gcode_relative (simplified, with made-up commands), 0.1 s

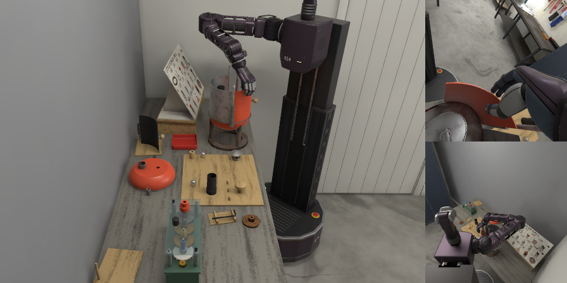R 329 -97 309, -8 -13 -99, 2 99 -13, 22, tips 12 22 105, 18 57 105, 3 57 105, -10 57 102, -23 59 92. Base. Camera 1578 812 983, -64 -56 -52, -67 74 3

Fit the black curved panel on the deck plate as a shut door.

G91 G1 X0.0 Y0.0 Z6.0 A0.0 B0.0 C0.0 S22.5
